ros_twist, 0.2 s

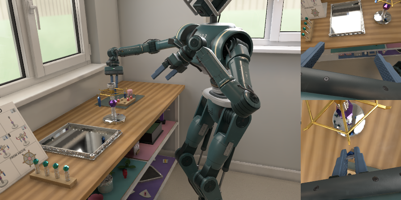R 500 -347 180, 11 34 -93, 95 -31 0, 15. L 388 194 356, 59 -43 -68, -76 -60 -27, 110. Base. Camera 792 1293 660, -29 -90 -33, -95 31 -3

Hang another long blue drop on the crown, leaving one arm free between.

right_twist: {linear: {x: 0.028, y: 0.057, z: -0.021}, angular: {x: 0.00, y: 0.00, z: 0.00}}
right_gripper: {position: 0.000}
left_twist: {linear: {x: 0.000, y: 0.000, z: 0.000}, angular: {x: 0.00, y: 0.00, z: 0.00}}
left_gripper: {position: 0.110}
cmd_vel: {linear: {x: 0.000, y: 0.000}, angular: {z: 0.00}}
